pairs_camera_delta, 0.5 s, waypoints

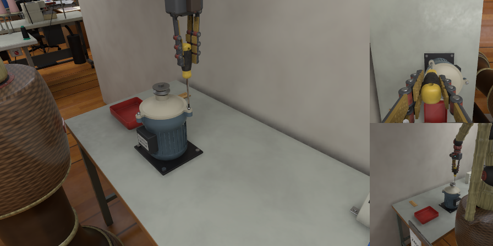R 5 -190 743, 5 83 55, -77 39 -52, 31. Base. Camera 623, -5 -83 -55

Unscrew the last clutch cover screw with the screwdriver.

position x=-1 y=+4 z=+0 rotation rx=-3.1 ry=-56.3 rz=-37.1 grip=-31 | base forward=+0 left=+0 turn_left=+0.0
